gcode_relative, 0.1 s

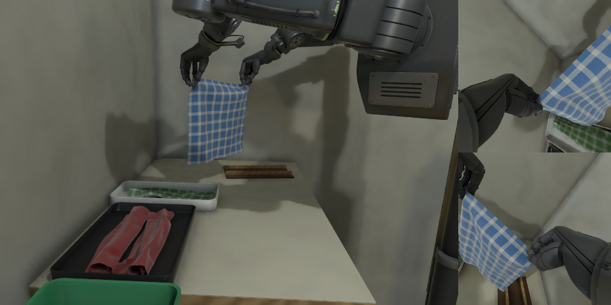R 540 -143 341, 16 21 -96, 99 1 17, 0, tips 15 39 102, 19 47 105, 3 44 103, -11 42 102, -23 44 92. L 592 67 341, 12 12 -99, -97 22 -9, 0, tips 13 -35 105, 20 -42 106, 2 -42 106, -10 -38 103, -23 -40 92. Base. Camera -33 826 373, 53 -81 -24, -83 -55 2

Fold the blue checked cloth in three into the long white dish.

T1 G91 G1 X-0.5 Y2.6 Z0.1 A0.0 B0.0 C-0.2 S0.0
T2 G91 G1 X1.2 Y2.0 Z0.2 A0.0 B0.0 C-0.2 S0.0
